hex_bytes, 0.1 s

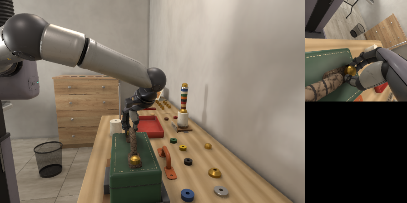R -67 229 581, 1 100 0, -65 0 76, 16, tips 14 25 104, 20 55 105, 5 53 105, -8 34 48. Base. Camera 1168, 0 21 98, 100 -2 0

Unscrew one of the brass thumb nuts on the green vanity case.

7FC803801801816552FB8800800800800800800800800800800800800800800800
